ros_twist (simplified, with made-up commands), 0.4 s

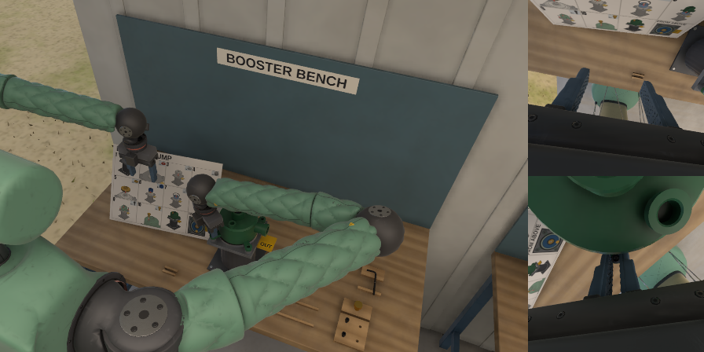R 572 -113 941, 7 -7 -99, -58 -82 2, 11. L 617 146 1062, 0 0 -100, -1 -100 0, 68. Base. Camera -151 -510 1997, 68 22 -70, 34 -94 4

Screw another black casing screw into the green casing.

right_twist: {linear: {x: 0.000, y: 0.000, z: -0.003}, angular: {x: 0.16, y: -0.14, z: -2.00}}
right_gripper: {position: 0.000}
left_twist: {linear: {x: 0.000, y: 0.000, z: 0.000}, angular: {x: 0.00, y: 0.00, z: 0.00}}
left_gripper: {position: 0.068}
cmd_vel: {linear: {x: 0.000, y: 0.000}, angular: {z: 0.000}}
